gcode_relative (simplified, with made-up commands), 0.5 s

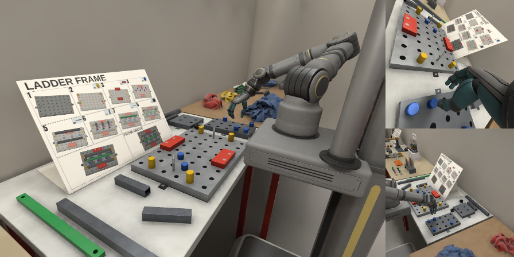R 323 -186 80, 0 0 -100, 73 68 0, 35, tips 12 16 104, 20 63 105, 5 63 105. Base. Camera 35 748 388, 46 -81 -37, -86 -51 3

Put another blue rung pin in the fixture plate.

G91 G1 X-37.3 Y-88.7 Z-23.5 A-0.2 B0.0 C-10.0 S34.8
